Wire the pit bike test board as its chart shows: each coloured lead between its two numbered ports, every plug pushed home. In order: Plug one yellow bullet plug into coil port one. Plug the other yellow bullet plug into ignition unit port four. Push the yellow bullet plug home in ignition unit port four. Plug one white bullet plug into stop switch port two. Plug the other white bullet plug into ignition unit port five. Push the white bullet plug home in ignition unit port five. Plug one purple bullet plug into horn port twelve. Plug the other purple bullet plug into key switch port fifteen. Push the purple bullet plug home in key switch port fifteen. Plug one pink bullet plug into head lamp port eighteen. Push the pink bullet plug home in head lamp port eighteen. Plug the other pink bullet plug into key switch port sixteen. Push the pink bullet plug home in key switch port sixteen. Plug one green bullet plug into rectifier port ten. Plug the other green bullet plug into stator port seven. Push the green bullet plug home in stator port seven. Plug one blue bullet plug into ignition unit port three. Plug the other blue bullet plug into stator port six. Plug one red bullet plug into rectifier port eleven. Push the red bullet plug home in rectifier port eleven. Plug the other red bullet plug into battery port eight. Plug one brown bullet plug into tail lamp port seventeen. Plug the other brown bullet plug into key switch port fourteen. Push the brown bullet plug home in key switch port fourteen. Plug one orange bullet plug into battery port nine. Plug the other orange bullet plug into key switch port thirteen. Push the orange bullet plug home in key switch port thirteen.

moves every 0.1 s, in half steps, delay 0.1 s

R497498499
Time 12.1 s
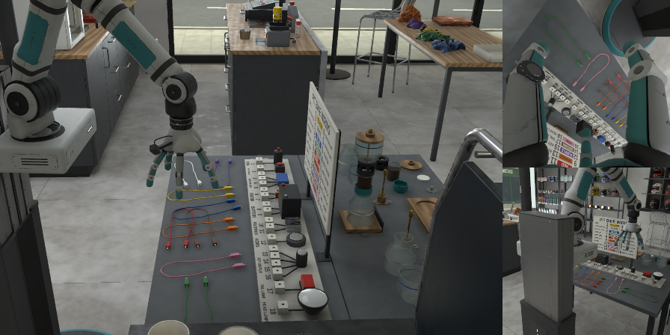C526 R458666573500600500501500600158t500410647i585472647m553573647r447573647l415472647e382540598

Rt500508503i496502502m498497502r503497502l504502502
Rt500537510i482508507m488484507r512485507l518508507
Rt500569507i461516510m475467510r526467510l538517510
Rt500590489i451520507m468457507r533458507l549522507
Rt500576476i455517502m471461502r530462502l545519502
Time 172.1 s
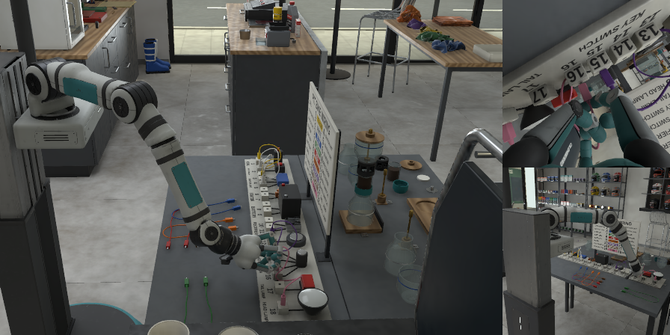C526 R524738579581554522551416518039t500528599i507510638m516521608r484521608l495508636e424622599

R501520504501478502500
R501520504499480503500
R500522507
R501520509501512502500
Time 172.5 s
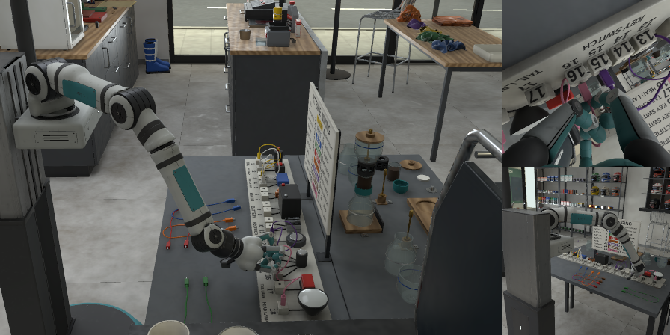C526 R524738579578554531548416524038t500528600i507510638m516521608r484521608l496508635e423626597

R499520513501534502500
R493522512501538504500
R489520509501528504500
R486518504499504503500
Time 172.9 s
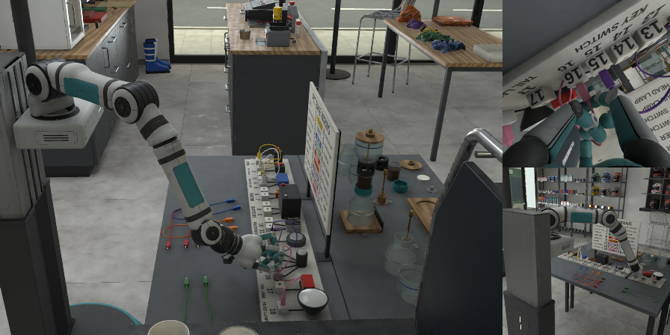C526 R525739580582554518552416514038t500528600i507509638m516521608r484521608l496507636e425621600

R486518500499480503500
R484518498501480502500
hold
hold
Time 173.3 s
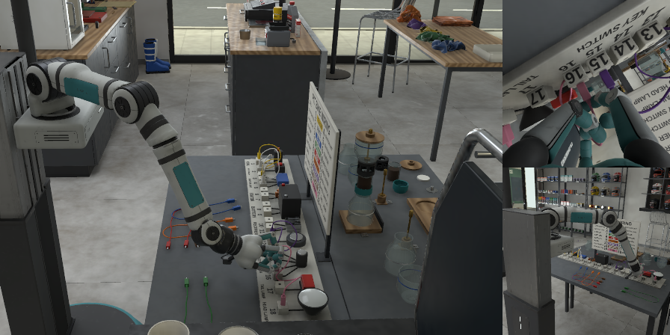C526 R525739580581554522551416518039t500528599i507510638m516521608r484521608l496508636e424622599

hold
Ri506498501l492498504
Rl494498501
Ri505497501l495497501
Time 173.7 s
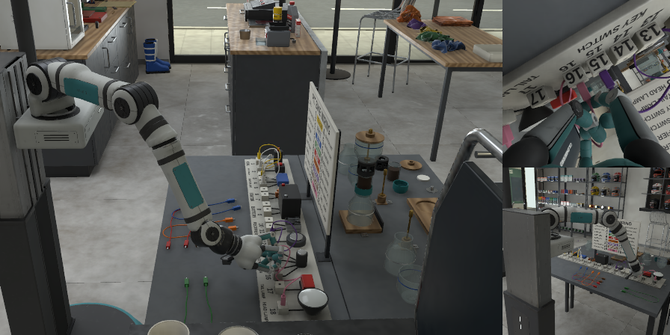C526 R524739580581554522551416518038t500528600i507511638m516521608r484521608l496509635e424622599

Ri504492501l497491501
Ri503490501l496490503
Ri503489501l494489505
Ri505489504l492488506
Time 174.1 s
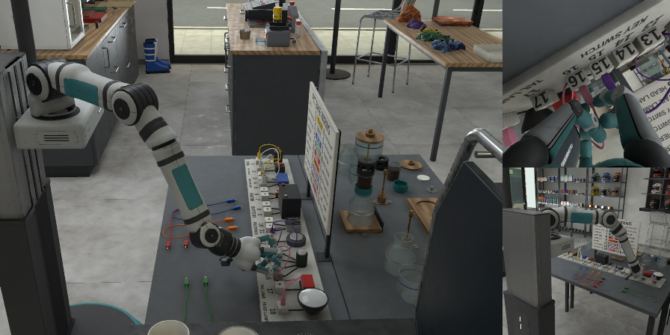C526 R524740580581554522551416517039t500528599i514511637m516521608r484521608l490508635e424623599

Ri512497506l488499506
R498498501500498500500i513501505l488502505
Ri504498503l495500504
Ri496494502l502495502
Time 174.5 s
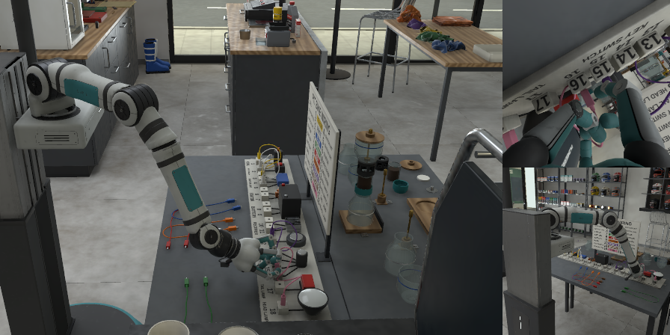C526 R523741580581555523552416517038t500528600i525503643m516521608r484521608l478501642e424623599

R498496501i493493501l504494502
Ri495495501l503496502
Ri497497501l501497502
hold
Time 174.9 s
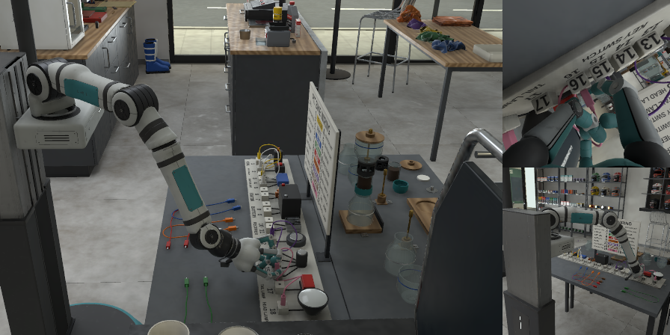C526 R523741580580555523552416518039t500528599i521496645m516521608r484521608l480495645e424623599

R493494500500502500500
R483486497501502502500l501500500
R468472492509504506500
R451462487521510510500
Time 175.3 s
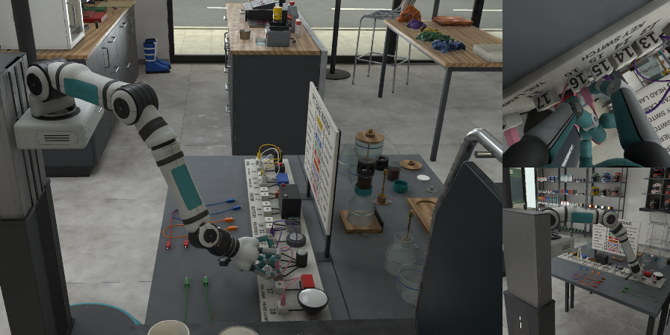C526 R522740579580555522553417517038t500528600i520494646m516521608r484521608l480494646e424621598

R443460483534514516500
R446468483547514520500
R452478482552516523500
R456486484553516525500
